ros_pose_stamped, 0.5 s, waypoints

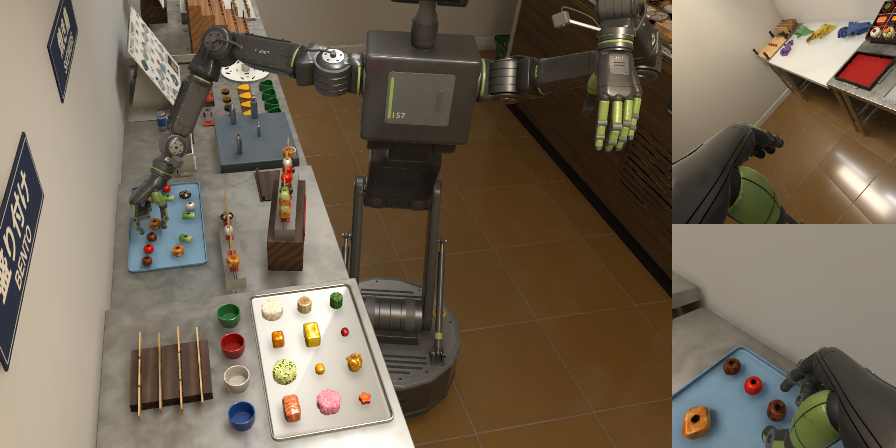R 242 -681 47, 36 20 -91, 50 -86 1, 27, tips 15 18 125, 15 76 126, 6 44 74, -10 41 66, -21 39 59. L 482 288 553, 0 0 -100, -100 0 0, 96, tips 15 12 123, 21 -106 124, 4 -106 125, -13 -107 122, -28 -104 102. Base. Camera 1566 -160 1161, -78 -2 -63, -5 100 3
right_pose: {position: {x: 0.2420, y: -0.6812, z: 0.0466}, orientation: {x: -0.943, y: -0.255, z: -0.205, w: 0.051}}
right_gripper: {position: 0.0272}
right_thumb: {thumb_x: 0.0154, thumb_y: 0.0176, thumb_z: 0.1248}
right_index: {index_x: 0.0153, index_y: 0.0759, index_z: 0.1259}
right_middle: {middle_x: 0.0059, middle_y: 0.0436, middle_z: 0.0741}
right_ring: {ring_x: -0.0101, ring_y: 0.0405, ring_z: 0.0661}
right_little: {little_x: -0.0213, little_y: 0.0392, little_z: 0.0593}
left_pose: {position: {x: 0.4819, y: 0.2884, z: 0.5530}, orientation: {x: 0.707, y: -0.707, z: -0.001, w: 0.001}}
left_gripper: {position: 0.0960}
left_thumb: {thumb_x: 0.0151, thumb_y: 0.0120, thumb_z: 0.1231}
left_index: {index_x: 0.0211, index_y: -0.1057, index_z: 0.1242}
left_middle: {middle_x: 0.0040, middle_y: -0.1062, middle_z: 0.1253}
left_ring: {ring_x: -0.0125, ring_y: -0.1069, ring_z: 0.1215}
left_little: {little_x: -0.0281, little_y: -0.1044, little_z: 0.1022}
base: {forward: 0.0000, left: 0.0000, turn_left: 0.000}

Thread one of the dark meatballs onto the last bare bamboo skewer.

right_pose: {position: {x: 0.2436, y: -0.6844, z: 0.0218}, orientation: {x: -0.944, y: -0.255, z: -0.205, w: 0.050}}
right_gripper: {position: 0.0126}
right_thumb: {thumb_x: 0.0155, thumb_y: 0.0265, thumb_z: 0.1248}
right_index: {index_x: 0.0155, index_y: 0.0632, index_z: 0.1259}
right_middle: {middle_x: 0.0058, middle_y: 0.0436, middle_z: 0.0735}
right_ring: {ring_x: -0.0102, ring_y: 0.0407, ring_z: 0.0653}
right_little: {little_x: -0.0209, little_y: 0.0391, little_z: 0.0593}
left_pose: {position: {x: 0.4819, y: 0.2883, z: 0.5530}, orientation: {x: 0.707, y: -0.707, z: -0.001, w: 0.001}}
base: {forward: 0.0001, left: -0.0001, turn_left: 0.000}
